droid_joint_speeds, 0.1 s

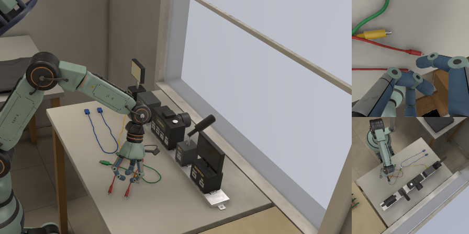R joints 14 10 99 -18 67 120, 408 -180 45, -21 -30 -93, -54 -76 37, 28, tips 0 29 103, 16 10 133, -16 10 133. Torso joints 64. Base. Camera 25 -1316 1071, 37 77 -53, 92 -38 10

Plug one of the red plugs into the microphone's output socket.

[-0.01, 0.04, 0.26, -0.06, -0.45, -0.14, 0.81, 0.000, 0.000, 0.000, 0.000, 0.000, 0.000, 0.000, 0.000, 0.000, 0.000, 0.000, 0.000, 0.00]
